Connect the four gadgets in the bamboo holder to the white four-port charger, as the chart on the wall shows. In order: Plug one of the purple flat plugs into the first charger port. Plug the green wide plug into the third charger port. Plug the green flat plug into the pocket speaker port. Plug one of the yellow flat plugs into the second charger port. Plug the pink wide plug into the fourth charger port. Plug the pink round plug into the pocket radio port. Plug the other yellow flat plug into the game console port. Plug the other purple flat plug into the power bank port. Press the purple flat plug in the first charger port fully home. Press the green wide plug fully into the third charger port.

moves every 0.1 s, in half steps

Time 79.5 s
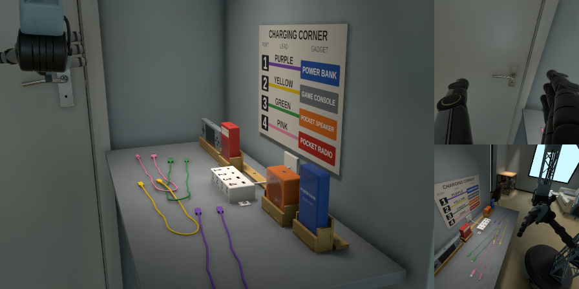C515 R397509522464507593593493536152t500408676i530590678m500590678r470590678e434395423

hold
Ri500503499r500503499
Ri500513494r500513494
Ri500521490r500521490
Ri500528482r500528482
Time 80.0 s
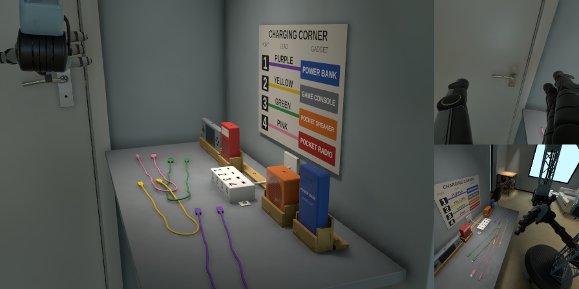C515 R397509522464507593593493536152t500408676i530606671m500590678r470606671e434395423

Ri500521485r500521485
Ri500512490r500512490
hold
Ri500508494r500508494
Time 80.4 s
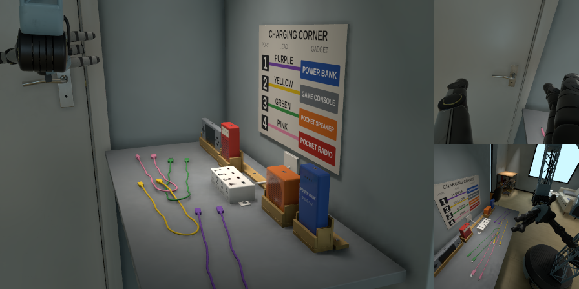C515 R397509522464507593593493536152t500407676i530618663m500590678r470618663e434395423

Ri500507494r500507494
R509504494498500498500t500504500m500497500
R525512485493502497500t500507500m500493500
R545522472489504496500t500510500m500490500
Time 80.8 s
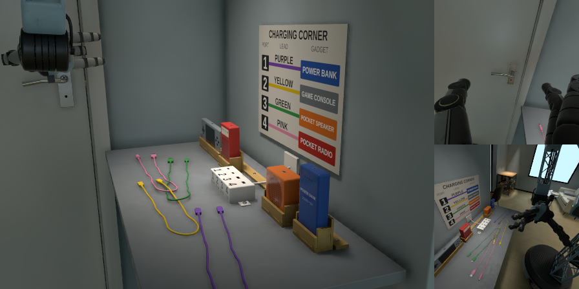C515 R400511520465510593593493536149t500412676i530625657m500585679r470625657e434395422

R562532463487506495500t500511500m500489500
R574540454482508493500t500510499m500490499
R586546450482510491500t500508499m500489499
R589546445482510491500t500507499m500490499
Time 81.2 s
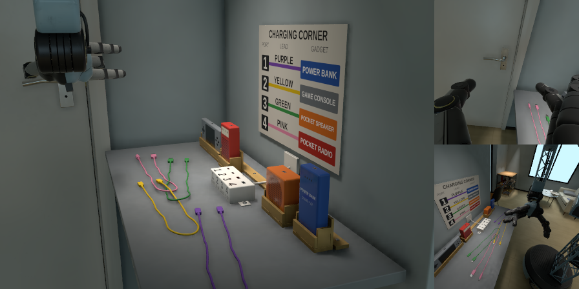C515 R415520511471521593595492531124t500424676i530625657m500571678r470625657e434393417

R591548445482510493500t500506500m500489500e504498479
R591548447482510493500t500507500m500489500e505498483
R589548447482510493500t500507500m500488500e507502484
R591548447482510491500t500508500m500488500
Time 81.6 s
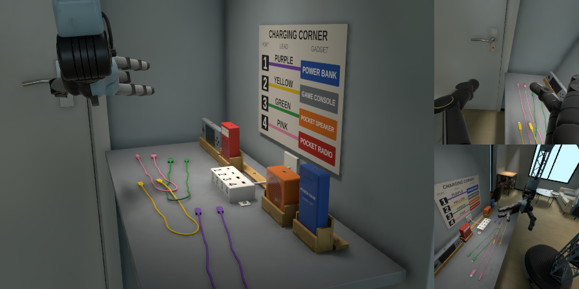C515 R433530500478533592596491526104t500431676i530625657m500558678r470625657e436394413

R591550445482510493500t500509500m500488500
R591548447482510493500t500509500m500488498
R591548447484510493500t500509500m500488492
R591548447484510491500t500509500m500488488
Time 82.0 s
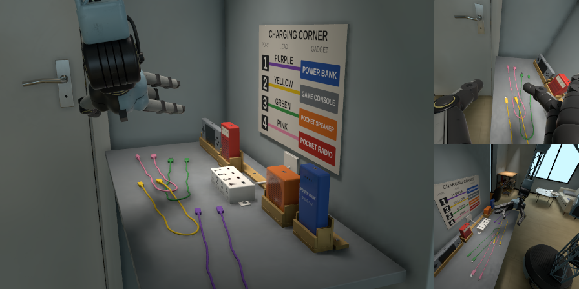C515 R452540489486544589597490521079t500440676i530625657m500543673r470625657e439397409

R589550445484510493500t500510500m500489485
R589548447482510493500t500510500m500490489
R591548445482512493500t500509497m500490494
R589548447482510493500t500510492m500490498
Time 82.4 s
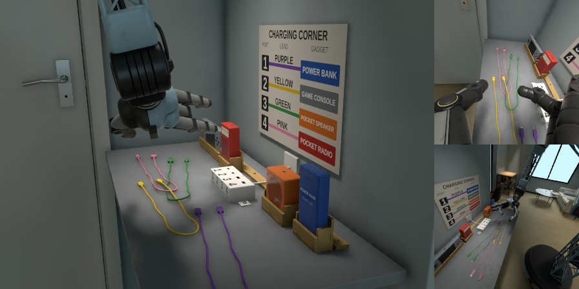C515 R470550478494554584598488516056t500451675i530625657m500530660r470625657e443401407

R589550445484510493500t500511487m500494499
R586556450482510493500t500511484m500495500
R580566451480510494500t500511488m500496500
R566580462481508496500t500509493
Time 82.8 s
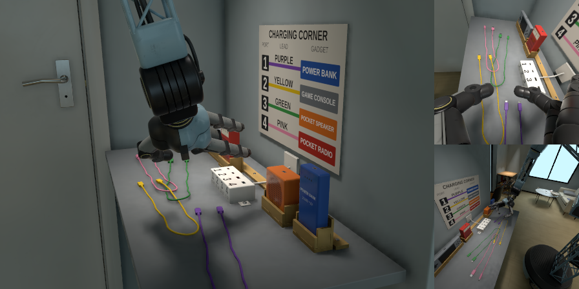C515 R487562467500564577598486512035t500465658i530625657m500523660r470625657e447408407

R547596472480508500500t500507498
R529602484480506502500t500506500
R513596495480506504500t500505501
R505580503483506506500t500506501
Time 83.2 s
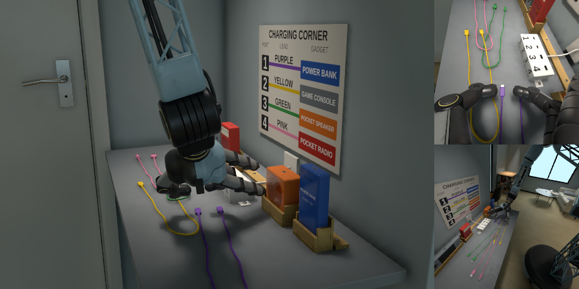C515 R493582464501573569599490510027t500472658i530625657m500522660r470625657e453421412

R503562504487506507500
R500538502491504506500t500501500m500497499
R500518500t500503498i500497503m500491497r500497503
Rt500499500i500500499m500499500r500500499
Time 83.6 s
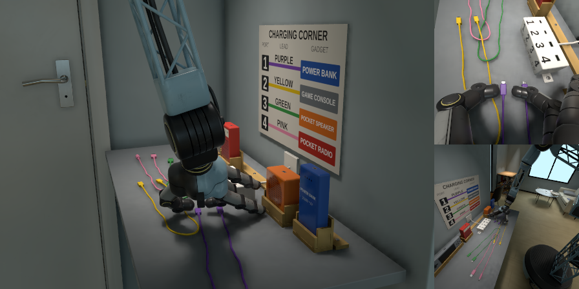C515 R493589464500576565600494508019t500475657i530624658m500518659r470624658e454428417

Rt500503499i500499501m500497499r500499501
Rt500501501i500502498m500505502r500502498
hold
hold
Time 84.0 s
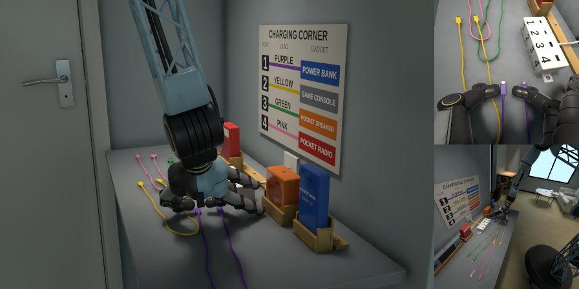C515 R493589464500576565600494508021t500476658i530623659m500521660r470623659e454427417

R497500496500502500500i500502498r500502498
R497502495
R496502493
R498504492500500498500
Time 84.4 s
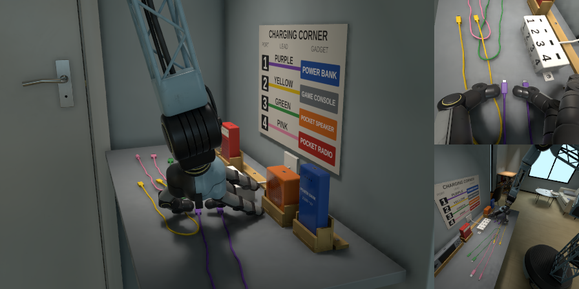C515 R493589464500576565600494507022t500476658i530623659m500521660r470623659e454427416

R499510494
R499516496
R500518498r500502498
R500516498
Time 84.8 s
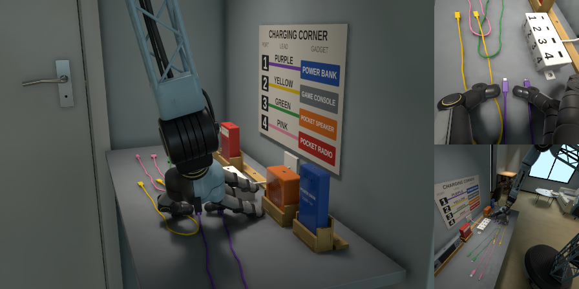C515 R492591463502576565599492507022t500476658i530623659m500521660r470625657e455428415

Rt500502500i500502498m500498500
Rt500504501m500495500
Rt500500501
Rt500499501m500495500
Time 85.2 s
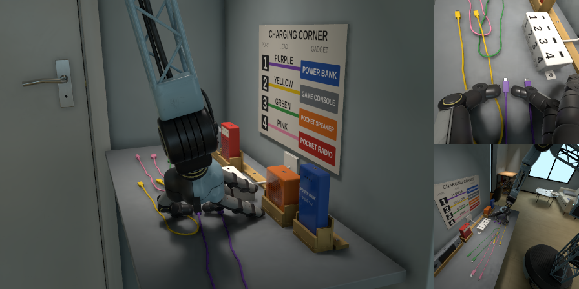C515 R492591463502577564599492507017t500477657i530622659m500517660r470625657e455428416

Rm500495500
Rm500495500
R502514498m500495500
Rm500495500
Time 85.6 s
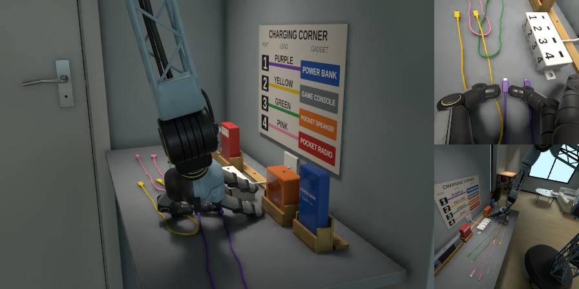C515 R492591463502577564599491507012t500477657i530622660m500512660r470625657e455429416

Rm500495500
Rm500495500
Rm500495500
Rt500503500i500502498m500498498r500499501
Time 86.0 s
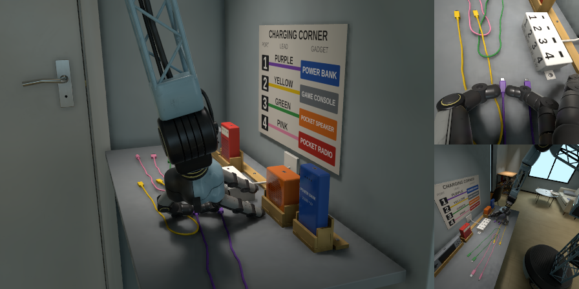C515 R492591463502577564599491507007t500477657i530622660m500507660r470625657e455429416

Rt500505500i500499501m500496497r500496504
Ri500495504m500496497r500492507
Rt500505500i500493505r500490508
Ri500493505
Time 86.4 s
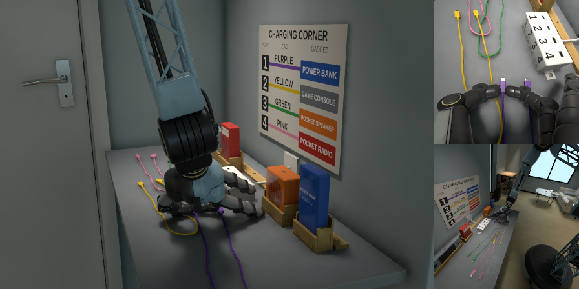C515 R492591463502577564599491507006t500478657i530616664m500507660r470624657e455429416

Rt500505499i500492505
Ri500492505r500493506
Ri500492505m500495498
Ri500492505
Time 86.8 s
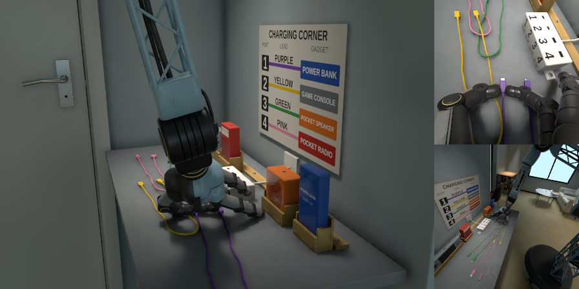C515 R492591463502577564599491507006t500478657i530607670m500507660r470624657e455428416

R502512498t500506498m500493496
R502504498t500509497i500499501m500489494
R502494498i500503498m500489493
R502488498t500510497i500505497m500488493r500493506
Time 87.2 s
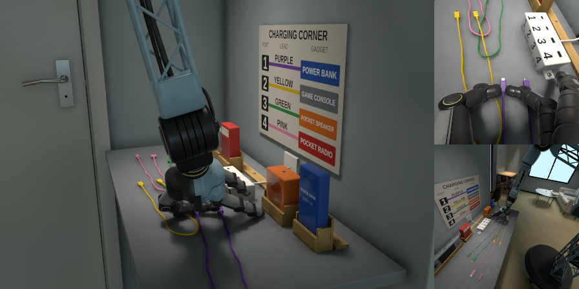C515 R493590463502577564599492507005t500479658i530605671m500507660r470622660e454428416

R498482500t500510496m500486492r500492506
R498478500t500511495m500485491r500494505
R500474502m500484490r500494504
R500482500i500496502m500485490r500492505
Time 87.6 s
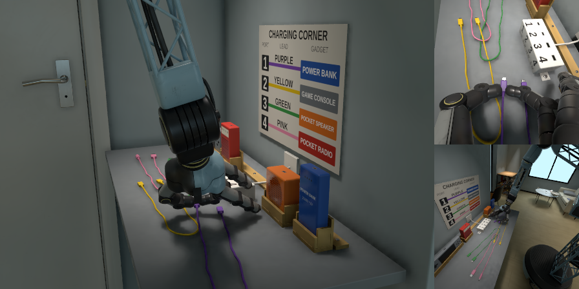C515 R493586463501576564600493507005t500479659i530608669m500507661r470614666e453424416

R500492500500500502500i500493504r500494504
Ri500492504r500492505
Ri500492504r500492505
Ri500493503r500492505
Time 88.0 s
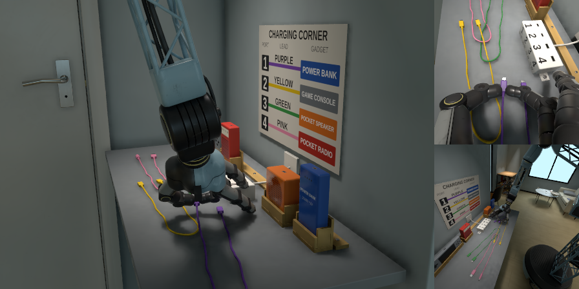C515 R493585463501576565600493507005t500479659i530599674m500508661r470604672e453424416

R500496500495496497500r500493504
R500486500485488489500
R499476504478480482500t500511494i500498501m500483489
R497472505473476479500r500498501
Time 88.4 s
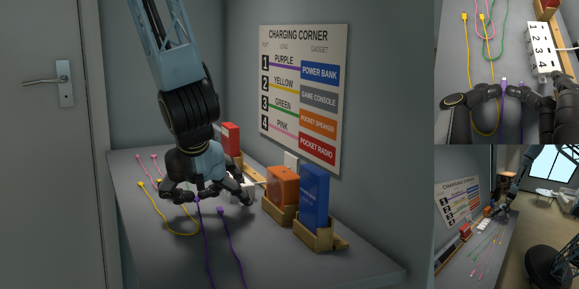C515 R492582463502582557598486517005t500479659i530595676m500507661r470599675e450419420

R499472504473474479500t500513493m500481487
R499470504473474479500t500515491m500478484
R499470506473476477500t500516491m500476483r500499500
R499470513473476477500t500517490i500501500m500474482
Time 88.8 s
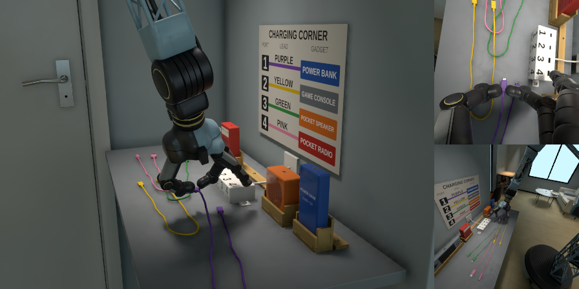C515 R492577464507591542590477536005t500479659i530595676m500507661r470598675e441410430

R499470516473476479500t500518489i500502499
R499470523473474479500i500503499m500474481
R497474525475474477500t500519488m500473480
R496476529475474477500m500472479
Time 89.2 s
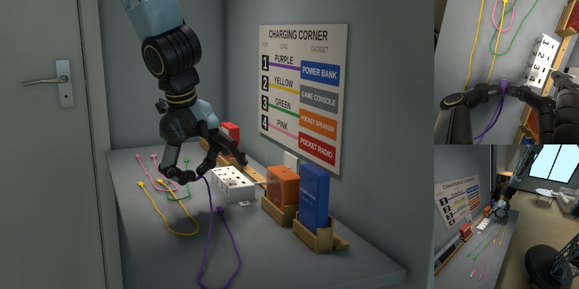C515 R492571468515595528578471556004t500479659i530598675m500507661r470597675e431403441

R496480531477474476500i500499500m500473480
R497482535477474476500t500520487i500498501m500471478r500499500
R497486535477474476500i500498501m500472479r500498501
R496488538477474476500i500498501m500471478r500498501
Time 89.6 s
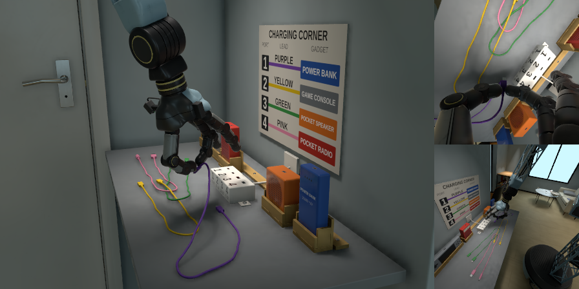C515 R492568474526595517561470573004t500479659i530596676m500507662r470596676e423400450

R496490540477474476500t500519488i500498501m500474480r500498501
R496490542479474476500t500520487m500471478
R496492542479472476500t500519488i500498501m500474480r500498501
R496492542479472478500t500520487i500499500m500471478r500499500e482502522
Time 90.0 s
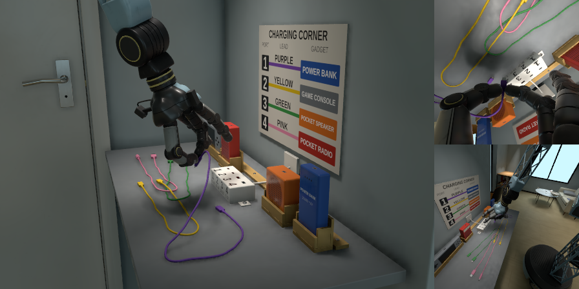C515 R492566482539592509542474587004t500479659i530594677m500507662r470594676e418399455

R495494544481472477500t500521486m500470476e481506528
R495494546483472475500e486508523
R498494541483470475500i500501500e493510518
R500496541483470475500e495514517
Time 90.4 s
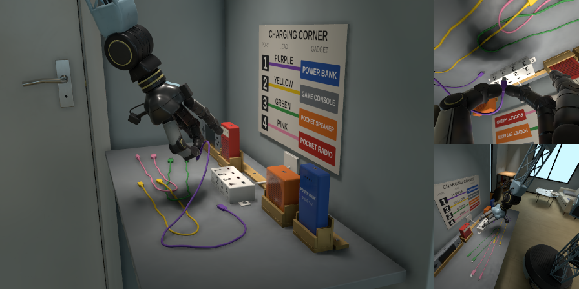C515 R492565491551585507519480596004t500479659i530594676m500507662r470594676e415401460

R503498542485470475500e498516519
R504500540487470474500t500520488i500499500m500473479
R510500539488470474500t500521486m500470476
R512502538490470473500
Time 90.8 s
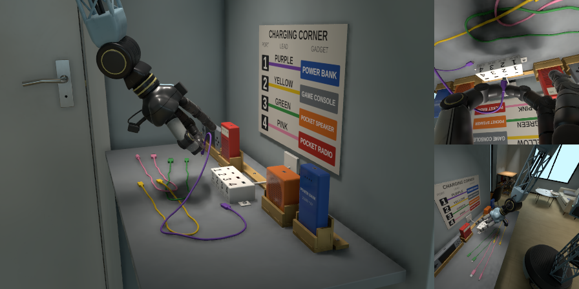C515 R493565499564576512496488599004t500479660i530594677m500507662r470594676e415404464

R516506538490470473500i500501500
R523508532490470473500
R531512530492470473500e517544515
R540518526493472475500
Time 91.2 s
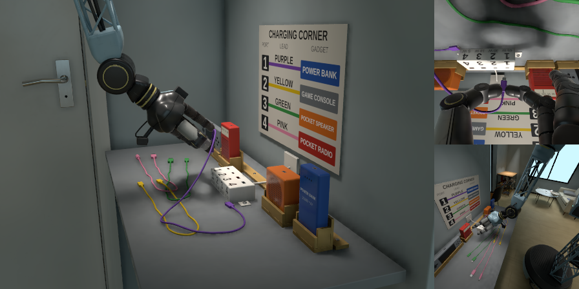C515 R499566507573565521474497597004t500479660i530595676m500507662r470594676e418411467

R546522523496478480500
R546520517498488488500
R537516511
R519508504
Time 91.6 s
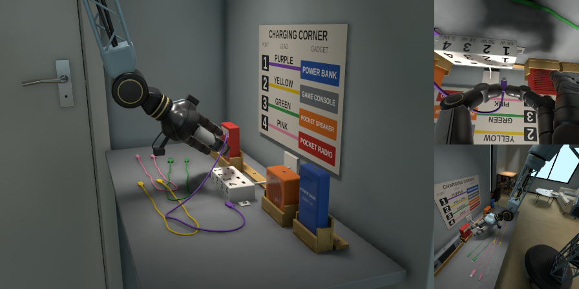C515 R507570510576560525467501594004t500479660i530595676m500507662r470594676e422420468

Rt500520487i500499500m500473479
Rt500518489i500498501m500475482r500498501
Rt500515492i500495502m500479487r500495502
Rt500513493i500497501m500483489r500497501
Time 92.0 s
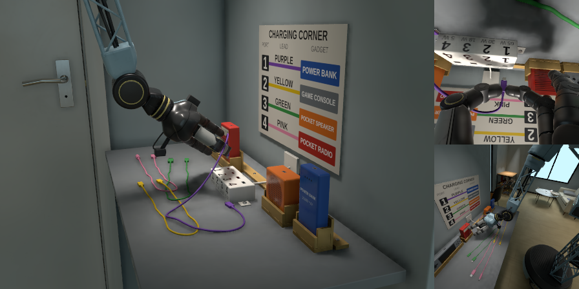C515 R507570510576560525467501594004t500480660i530592678m500507662r470592677e422420468

Ri500499500r500499500
Ri500502499m500482489r500502499
R500504500
R500510500498498500500
R500516500i500502499r500502500
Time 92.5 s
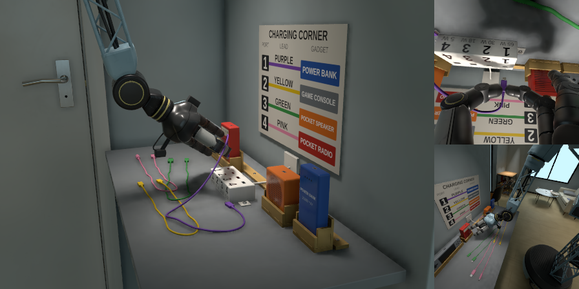C515 R507571510576560526467502594004t500480660i530593677m500507662r470592677e423421468

R500516500
R500518500498500498500
R500518500e497516515
R498516500e498514511
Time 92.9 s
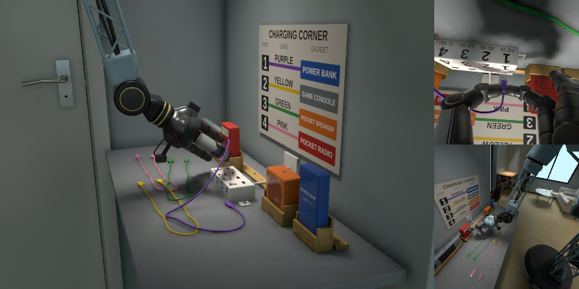C515 R507575510576560525466503594004t500480660i530594676m500507662r470594677e423424470

R500508498e501508504
R500504498e502504500
hold
hold
hold
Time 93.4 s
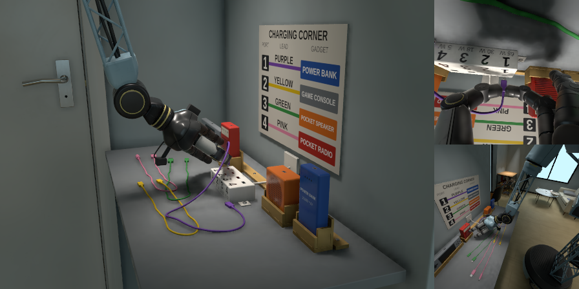C515 R507576510576560525466503594004t500480660i530594676m500507662r470594677e423425470

R498504498502500502500
R497508496503500504500
R499508496503500504500
R502504500
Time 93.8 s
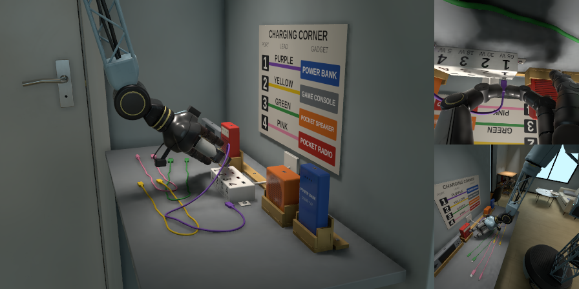C515 R507577510575561526467501594004t500480660i530594676m500507662r470594677e425426469

R502502502
R503504504
R505504503t500515491m500479486
Rt500517490m500476483
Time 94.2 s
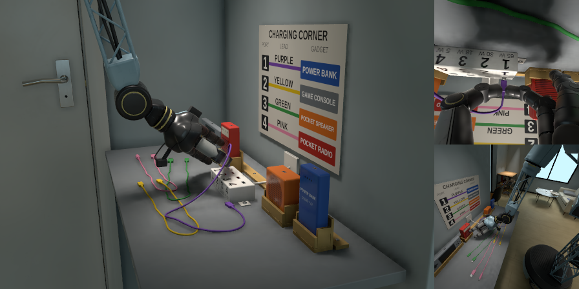C515 R507577510575561526467501594004t500480660i530594676m500507662r470594677e425426469

R500506500t500518489m500474481
R498508498t500520487m500471478
R496510499t500522486m500469476
R496512499t500522485m500468474
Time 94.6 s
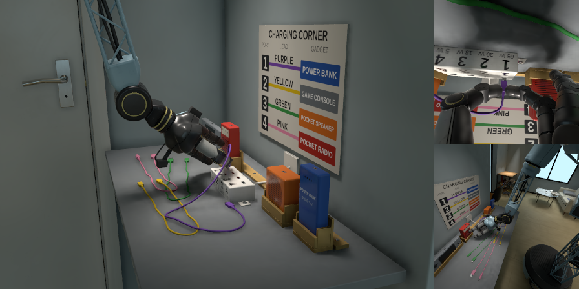C515 R507577510575561526467501594004t500480660i530594676m500507662r470594677e425426469

hold
hold
hold
hold
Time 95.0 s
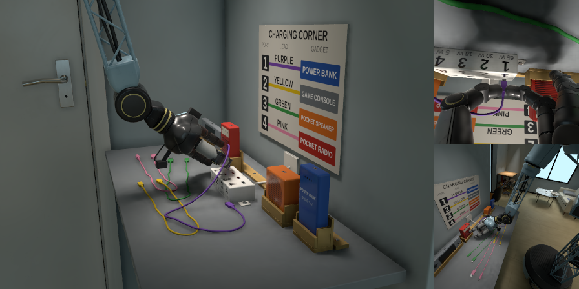C515 R507578510575561526467501594004t500480660i530594676m500507662r470594677e425427469

R500510500
R500514500
R498516500
R498518500
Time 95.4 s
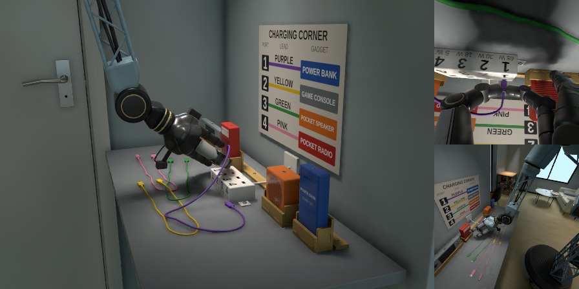C515 R507578510575560526467501594004t500480660i530594676m500507662r470594677e425427469

hold
hold
hold
R500504500t500518489m500475482
R500500500t500506497m500490495
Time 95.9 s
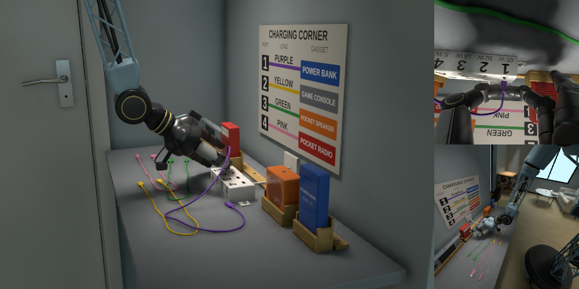C515 R507579510575561526467501594004t500480660i530594676m500507662r470594677e426428469

R500498500t500499500m500499500
Rm500501500
Rt500499500
Rt500498500m500502500
Rt500496500m500504500
Rt500494499i500510495m500508499r500510495
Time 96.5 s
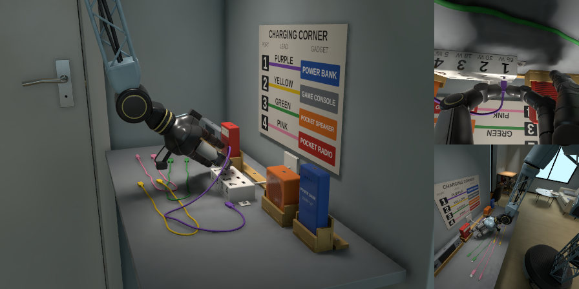C515 R507579510575561526466501594008t500478660i530594676m500509662r470594677e426427469

Rt500493498i500517491m500512498r500517491
Ri500517491m500512498r500523486
Rt500498499i500516490m500508499r500519487
Ri500514489r500513490
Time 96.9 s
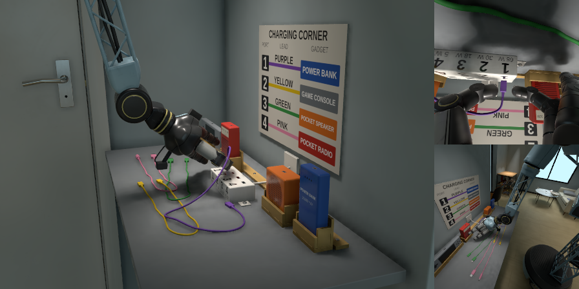C515 R507579510575561526466501594026t500472658i530612667m500521660r470615665e426427469

Rt500502500i500512491r500509493
R498500498t500503500i500508493
R489496494t500503500r500503497e491494506
R473492489r500501499
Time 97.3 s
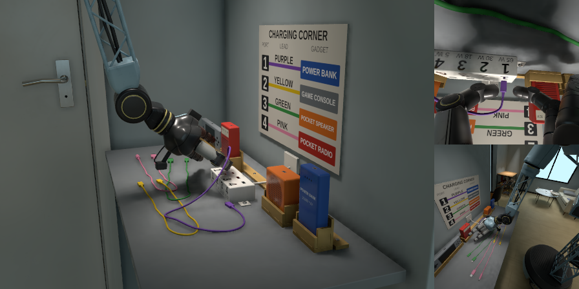C515 R506579510575561526466501594025t500474658i530622660m500522660r470624658e425427469

R452484483i500505496
R436474476498500500500t500499500i500505496m500501500
R432454479488498502500t500499500
R438434486478494504500i500503497e424420520
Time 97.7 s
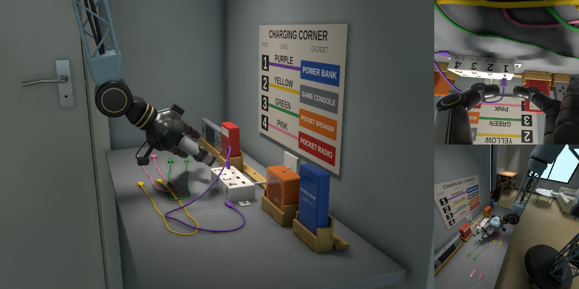C515 R495574506574562525466503594025t500474658i530624658m500523660r470625657e421419469

R444428507471488508500i500501499m500501500e408416527
R446436527469484510500
R453454550470478514500
R456470566475474517500
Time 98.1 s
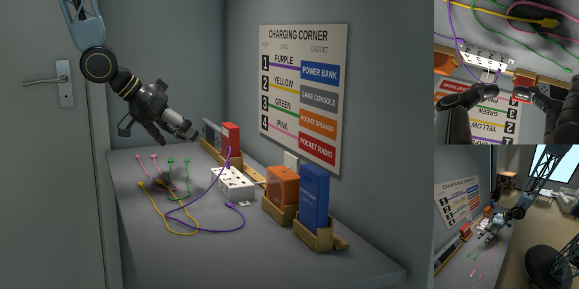C515 R484562510567571520454518587026t500474658i530625657m500523660r470625657e404404474

R466482574479470519500
R470490574484470520500
R476492572488468519500
R475494575490466518500
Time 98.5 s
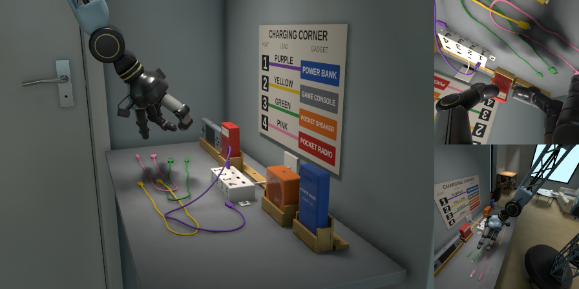C515 R477559525553581524435521573026t500474658i530625657m500524660r470625657e396401477

R478494570490466518500
R477496568491466518500
R477498568495464517500
R479500566498464519500e539512482
